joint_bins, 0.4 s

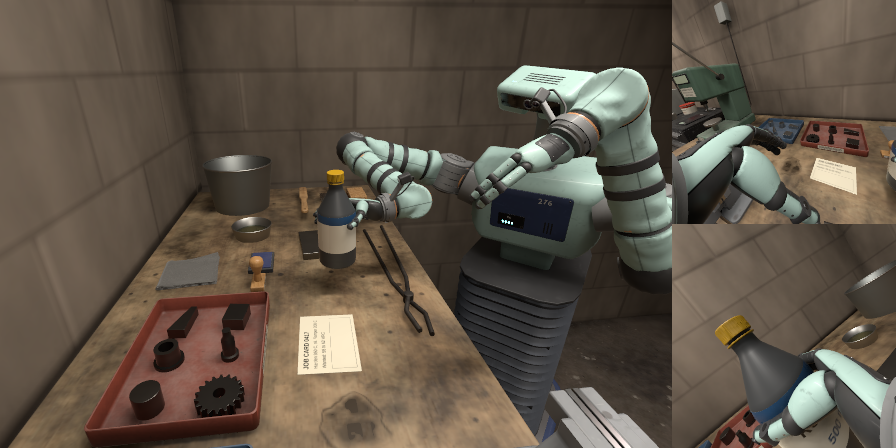R joints 110 75 -91 127 66 -131 -120, 610 -273 169, 99 6 -12, 6 -100 0, 71, tips 11 0 105, 17 85 103, 3 83 106. L joints 97 23 -7 88 92 -131 109, 600 13 284, 8 -59 -80, -100 -1 -9, 77, tips 13 6 104, 20 -84 105, 5 -85 105. Torso joints 146. Camera 1140 152 455, -72 -57 -40, -62 78 -1

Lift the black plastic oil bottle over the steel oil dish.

136 75 131 107 147 107 146 177 128 128 128 128 128 128 128 128 128 172 124 118 47 118 124 63 245 128 128 128 128 128 128 128 128 128 129
